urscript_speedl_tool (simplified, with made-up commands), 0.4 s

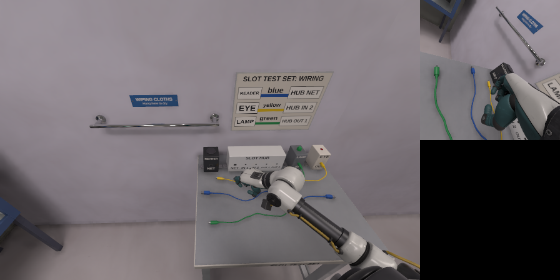R 146 603 427, -6 98 20, -78 -17 60, 15, tips 17 26 106, 17 68 107, 7 44 74, -10 40 66, -21 39 59. Base. Camera 706, 0 62 78, 100 0 0

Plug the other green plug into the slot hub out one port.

speedl(in_tool([0.001, 0.002, 0.000, 0.00, 0.00, 0.00]), a=5)
rq_move(216)
set_thumb([0.000, 0.000, 0.000])
set_index([0.000, 0.000, 0.000])
set_middle([0.000, 0.000, 0.000])
set_ring([0.000, 0.000, 0.000])
set_little([0.000, 0.000, 0.000])
set_base([0.040, 0.122, 0.019])
